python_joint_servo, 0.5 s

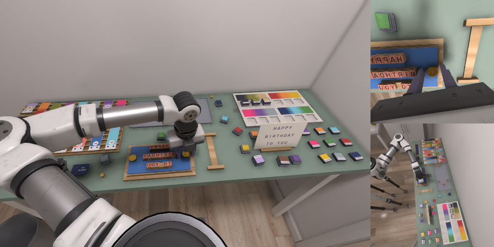R joints -51 98 93 134 86 82 95, 575 -93 37, 0 0 -100, 4 -100 0, 40. Torso joints 579. Base. Head -13 48. Camera 247 -17 569, 65 -15 -74, -22 -98 0
arm.servo_j([-0.894, 1.711, 1.629, 2.333, 1.507, 1.432, 1.667])
arm.gripper.move(0.040)
torso.move(0.579)
base.move(0.000, 0.000, 0.000)
head.move(-0.221, 0.836)

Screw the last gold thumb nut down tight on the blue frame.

arm.servo_j([-0.900, 1.732, 1.583, 2.331, 1.460, 1.451, 1.670])
